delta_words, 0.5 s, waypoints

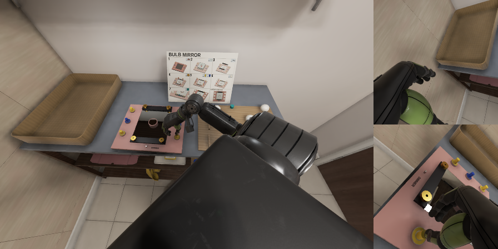R -72 554 336, 1 100 0, -100 1 1, 20, tips 15 30 125, 23 65 125, 6 65 125, -10 41 66, -21 39 59. L -488 169 41, 0 100 0, 70 0 -72, 96, tips 15 12 123, 21 -106 124, 4 -106 125, -13 -107 122, -28 -104 102. Base. Head -44 55. Camera 619, 0 82 57, 100 0 0

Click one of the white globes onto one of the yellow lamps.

R right 42 up 22 away 35 cw 10 tipleft 1 open 13t500488499i500510500m500511500r500500499l501500499 L left 1 away 2 tipaway 0 B500500500 E501500
